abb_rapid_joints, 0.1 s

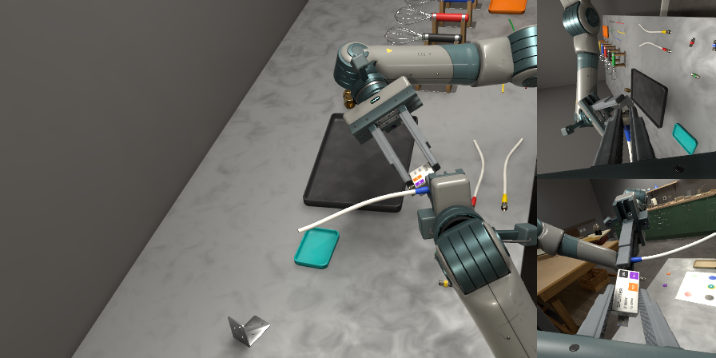R joints 72 -11 -41 36 -67 105 -56, 589 212 253, -69 67 -28, 71 56 -42, 39. L joints 23 41 13 122 -83 84 -111, 547 266 274, 43 -82 -37, -21 31 -93, 11. Torso joints 724. Camera 306 1067 1011, 43 -64 -64, -88 -45 -15
T_ROB_R: MoveAbsJ [72.2,-11.5,-41.5,36.3,-67.2,104.8,-56.3], vmax, fine, tool0;
T_ROB_R: g_MoveTo 39.1;
T_ROB_L: MoveAbsJ [23.5,40.9,12.9,122.5,-83.3,84.0,-110.8], vmax, fine, tool0;
T_ROB_L: g_MoveTo 10.6;
Set_torso [724.1];

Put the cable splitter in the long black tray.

T_ROB_R: MoveAbsJ [72.2,-11.4,-41.6,36.6,-67.3,104.6,-56.1], vmax, fine, tool0;
T_ROB_R: g_MoveTo 29.5;
T_ROB_L: MoveAbsJ [23.6,40.7,13.0,122.3,-83.2,84.2,-116.1], vmax, fine, tool0;
T_ROB_L: g_MoveTo 20.6;
